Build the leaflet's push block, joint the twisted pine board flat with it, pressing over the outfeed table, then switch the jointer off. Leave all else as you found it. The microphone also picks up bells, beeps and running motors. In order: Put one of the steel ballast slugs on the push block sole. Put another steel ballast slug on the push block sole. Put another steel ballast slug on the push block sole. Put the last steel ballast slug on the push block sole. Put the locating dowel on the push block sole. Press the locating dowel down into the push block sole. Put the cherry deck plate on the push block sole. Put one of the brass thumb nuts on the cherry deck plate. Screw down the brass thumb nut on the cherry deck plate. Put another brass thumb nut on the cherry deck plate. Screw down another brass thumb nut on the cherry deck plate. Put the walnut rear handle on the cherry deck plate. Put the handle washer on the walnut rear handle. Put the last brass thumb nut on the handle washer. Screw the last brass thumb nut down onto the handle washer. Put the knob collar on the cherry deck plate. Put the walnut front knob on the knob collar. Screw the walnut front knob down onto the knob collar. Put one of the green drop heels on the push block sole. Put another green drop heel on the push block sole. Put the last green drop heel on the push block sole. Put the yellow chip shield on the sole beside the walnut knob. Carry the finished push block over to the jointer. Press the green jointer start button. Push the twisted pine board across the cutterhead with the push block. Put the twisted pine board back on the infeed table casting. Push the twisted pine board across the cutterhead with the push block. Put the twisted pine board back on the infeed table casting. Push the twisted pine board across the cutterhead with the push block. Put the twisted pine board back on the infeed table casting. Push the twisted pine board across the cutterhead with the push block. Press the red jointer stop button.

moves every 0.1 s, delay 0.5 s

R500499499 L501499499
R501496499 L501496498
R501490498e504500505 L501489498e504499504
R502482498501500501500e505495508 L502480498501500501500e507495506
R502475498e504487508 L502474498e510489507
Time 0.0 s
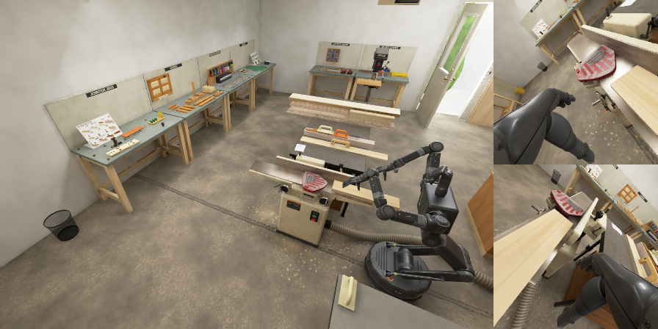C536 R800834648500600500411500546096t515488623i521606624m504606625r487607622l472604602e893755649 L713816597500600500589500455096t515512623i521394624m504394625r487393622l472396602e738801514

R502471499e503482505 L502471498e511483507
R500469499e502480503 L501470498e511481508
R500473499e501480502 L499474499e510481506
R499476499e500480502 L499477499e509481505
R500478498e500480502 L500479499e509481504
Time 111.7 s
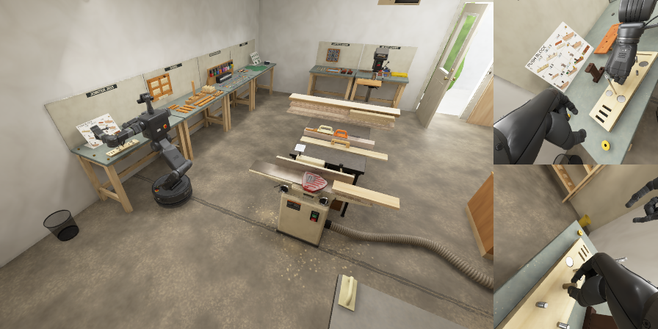C536 R128841822476597510461500408000t516538624i517558625m507545563r490543556l478542551e181789910 L109803774500600500557500418019t515477624i515429625m506457574r490460566l478460559e181762706

Rt500501500i500499500
R501499501t500499500i500501500
Rt500499500i500502500
Rt500498500i500502500
Ri500502500
Rt500498500
Rt500497500m500499505r500499502l500499501
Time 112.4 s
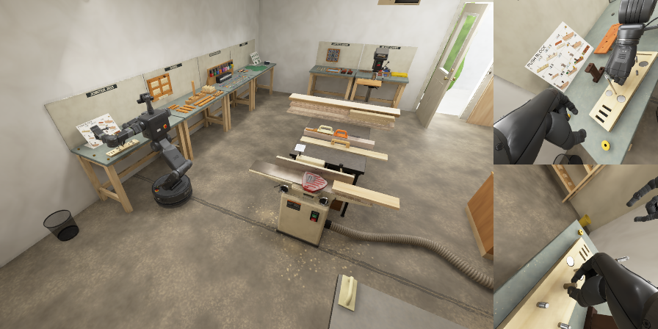C536 R128842822476597510461500408000t516537624i517559625m507545563r490543556l478542551e181789910 L109803774500600500557500418019t515477624i515429625m506457574r490460566l478460559e181762706

Rt499497500i499500500m500498507r500498506l501498506
Rm500498507r500499504l500499504
Ri499500500m500501504r501497504l501498504
Rm500501503r501498504l501498503
R501497501m500500502l501499503
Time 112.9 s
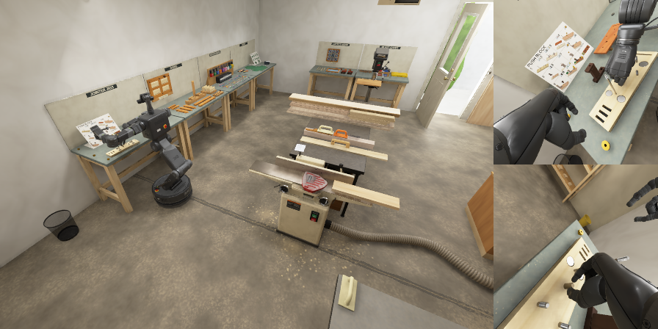C536 R128842822476597510461500408005t516534624i517562625m507545563r490543556l478542551e181789910 L109803774500600500557500418019t515477624i515429625m506457574r490460566l478460559e181762706

R501495501m499500502r500500502
R500489501m499500502r499500502l500500501
R500481501r499501501l500500501
R500469501r500501501
R501458501r500501501l500501501
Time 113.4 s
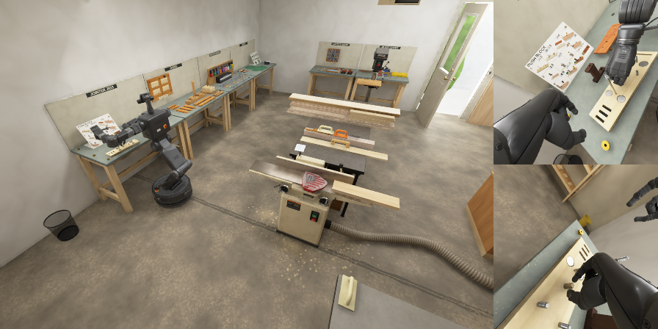C536 R128842822476597510461500408007t515531624i516562625m507544571r490539562l479539556e181789910 L109803774500600500557500418019t515477624i515429625m506457574r490460566l478460559e181762706

R501449501
R501448501e495461499
R501454500e496457498
R501464500e498464498
R501477501e499476497
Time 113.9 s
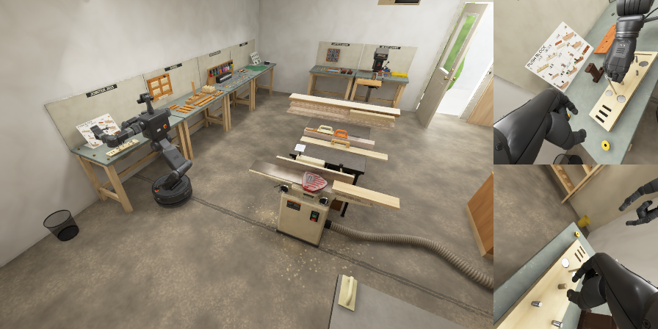C536 R128835822476597510461500408007t515531624i516562625m506544574r490540565l479539559e181786911 L109803774500600500557500418019t515477624i515429625m506457574r490460566l478460559e181762706

R500488501
hold
hold
hold
R501500501
